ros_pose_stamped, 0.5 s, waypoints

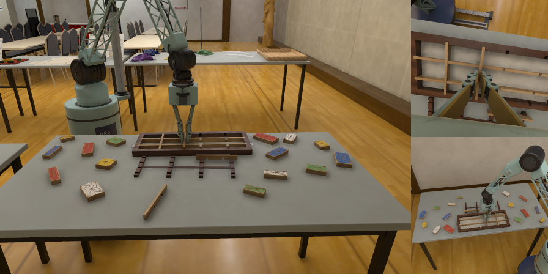R 702 91 44, 0 0 -100, 69 72 0, 7. Base. Camera 1621 -701 585, -64 65 -41, 71 70 0
pose: {position: {x: 0.7024, y: 0.0908, z: 0.0440}, orientation: {x: -0.373, y: -0.928, z: 0.001, w: 0.002}}
gripper: {position: 0.0067}
base: {forward: 0.0000, left: 0.0000, turn_left: 0.000}

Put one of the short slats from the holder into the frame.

pose: {position: {x: 0.7024, y: 0.0925, z: 0.0354}, orientation: {x: -0.373, y: -0.928, z: 0.002, w: 0.001}}
gripper: {position: 0.0000}
base: {forward: -0.0002, left: -0.0002, turn_left: -0.002}
